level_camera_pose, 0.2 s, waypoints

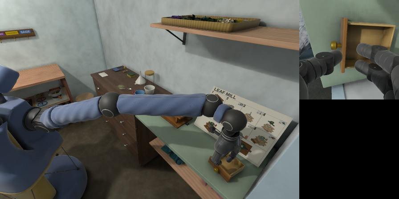R 325 598 390, 16 98 9, 87 -19 45, 21, tips 0 -22 176, 15 21 178, -15 21 178. Base. Camera 699, -1 56 83, 100 2 0
R581649348516598509587481545021t500500500i500500500m500500500 B500500500

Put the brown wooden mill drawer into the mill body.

R583654342517598508588481544021 B500500501
